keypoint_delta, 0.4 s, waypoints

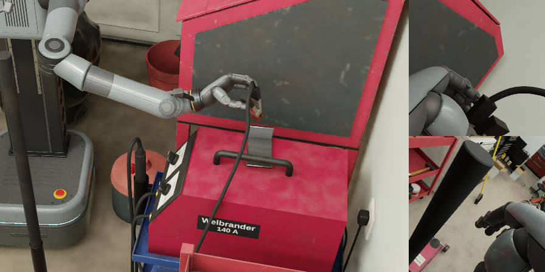R -479 1069 1290, 0 100 0, 1 0 -100, 96, tips 17 -13 122, 29 106 124, 6 107 125, -18 107 121. L 197 1169 1405, 85 -3 -53, -48 40 -78, 37, tips 16 -18 124, 26 -73 125, 6 -69 124, -14 -67 121. Camera 2215, 4 68 73, 100 -6 0

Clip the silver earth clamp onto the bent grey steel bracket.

R499500500 L507496483540495560511519550t509462487i498520495m500512496r500503499
